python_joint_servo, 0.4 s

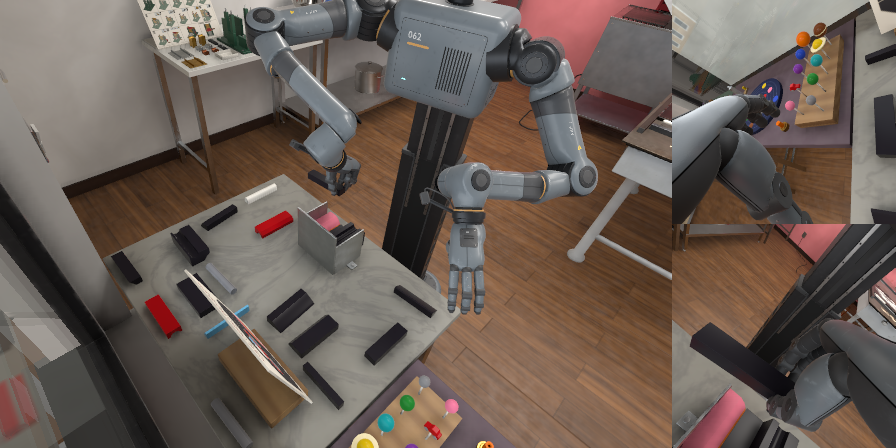R joints 73 55 -86 115 116 -83 -106, 372 -115 195, -1 -3 -100, -99 11 1, 19, tips 17 28 123, 25 64 124, 6 63 124, -14 43 56. L joints 8 42 -31 121 0 -91 62, 512 270 203, -2 16 -99, -92 -40 -4, 96, tips 17 28 115, 31 -121 114, 6 -122 115, -20 -122 112. Torso joints 855. Base. Camera 1104 291 854, -63 -35 -69, -53 84 6
right.servo_j([1.266, 0.961, -1.498, 1.999, 2.022, -1.447, -1.845])
right.gripper.move(0.019)
right.move_thumb(0.017, 0.028, 0.123)
right.move_index(0.025, 0.064, 0.124)
right.move_middle(0.006, 0.063, 0.124)
right.move_ring(-0.014, 0.043, 0.056)
left.servo_j([0.131, 0.729, -0.546, 2.110, 0.004, -1.596, 1.083])
left.gripper.move(0.096)
left.move_thumb(0.017, 0.028, 0.115)
left.move_index(0.031, -0.121, 0.114)
left.move_middle(0.006, -0.122, 0.115)
left.move_ring(-0.020, -0.122, 0.112)
torso.move(0.855)
base.move(0.000, 0.000, 0.000)

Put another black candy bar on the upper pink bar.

right.servo_j([1.301, 0.866, -1.538, 2.014, 1.958, -1.548, -1.996])
right.gripper.move(0.005)
right.move_thumb(0.020, 0.056, 0.113)
right.move_index(0.024, 0.051, 0.119)
right.move_middle(0.006, 0.049, 0.118)
right.move_ring(-0.013, 0.043, 0.056)
left.servo_j([0.130, 0.729, -0.545, 2.110, 0.004, -1.595, 1.084])
left.move_thumb(0.017, 0.029, 0.115)
left.move_ring(-0.019, -0.123, 0.111)
